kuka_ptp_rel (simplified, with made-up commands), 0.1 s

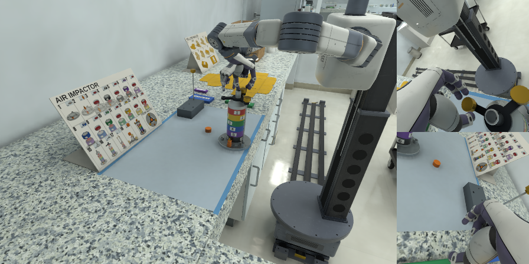R joints 76 48 -89 107 70 -48 15, 540 -110 113, 0 0 -100, 66 75 0, 37, tips 15 11 125, 15 82 125, 6 44 74, -10 40 66, -21 39 60. L joints 110 48 -112 96 138 -91 -105, 444 215 237, 0 0 -100, 84 54 0, 31, tips 16 -24 125, 23 -70 125, 6 -70 125, -10 -40 65, -22 -40 57. Torso joints 699. Base. Camera 390 1184 567, 21 -84 -49, -97 -24 0

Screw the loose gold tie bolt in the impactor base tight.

R: PTP_REL {A1 -0.02, A2 0.02, A3 0.00, A4 -0.08, A5 0.09, A6 0.06, A7 -0.12}
R: GRIP(36.7)
L: PTP_REL {A1 -0.03, A2 -0.10, A3 0.01, A4 -0.09, A5 0.01, A6 0.00, A7 0.01}
L: GRIP(30.7)
L: SET_little({little_x 0.4, little_y 0.5, little_z 1.3})
